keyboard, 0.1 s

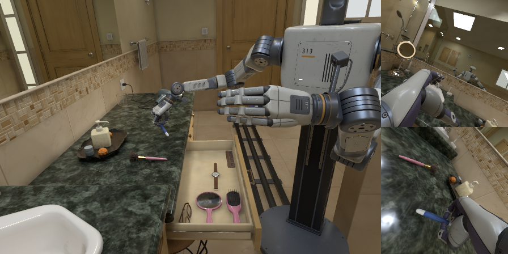R -193 507 1215, -17 98 8, -76 -8 -65, 1, tips 18 34 106, 18 57 108, 7 44 67, -10 41 60, -21 41 53. L 97 163 497, -73 26 63, 67 42 61, 96, tips 15 12 123, 21 -106 124, 4 -106 125, -13 -107 122, -28 -104 102. Base. Camera 713, -2 39 92, 100 5 0

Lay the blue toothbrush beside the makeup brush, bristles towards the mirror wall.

R> a1 f1 s9 q4 l1 x1
